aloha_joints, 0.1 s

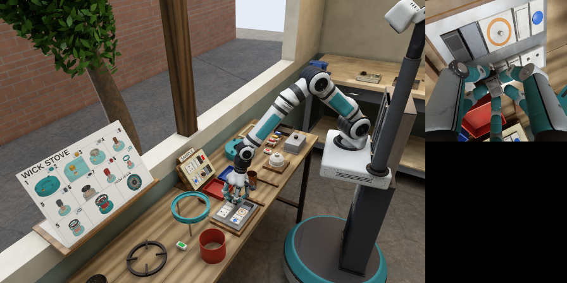R joints -40 37 101 12 27 24, 519 410 69, 15 24 -96, 98 9 18, 38, tips 0 -30 146, 21 -7 143, 13 17 143, -18 24 146, -21 -7 143. Torso joints 664. Base. Camera 156 1370 1056, 36 -76 -54, -92 -39 -5
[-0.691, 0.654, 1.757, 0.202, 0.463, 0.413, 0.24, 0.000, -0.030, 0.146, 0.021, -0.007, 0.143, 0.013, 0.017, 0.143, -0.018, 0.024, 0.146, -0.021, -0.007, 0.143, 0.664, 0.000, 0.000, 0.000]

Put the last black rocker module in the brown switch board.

[-0.691, 0.659, 1.758, 0.206, 0.458, 0.404, 0.14, 0.000, -0.024, 0.144, 0.020, -0.007, 0.143, 0.012, 0.017, 0.143, -0.015, 0.017, 0.143, -0.019, -0.007, 0.142, 0.664, 0.000, 0.000, 0.000]
